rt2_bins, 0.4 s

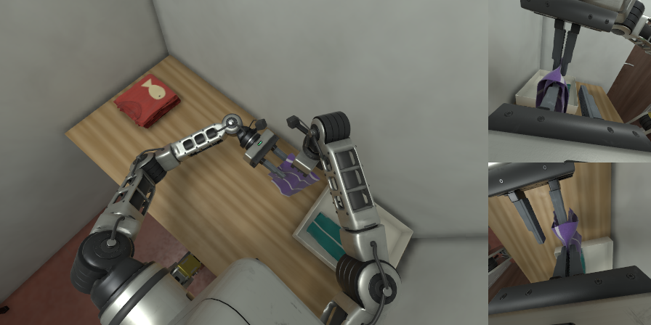R 517 28 1070, 0 -7 -100, 100 0 0, 3. L 493 61 1045, 0 -100 -7, -100 0 0, 37. Base. Camera 224 61 1653, 31 16 -94, 63 -77 8

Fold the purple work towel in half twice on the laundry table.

0 128 128 128 128 128 128 245 132 128 128 128 128 128 188 128 128 128
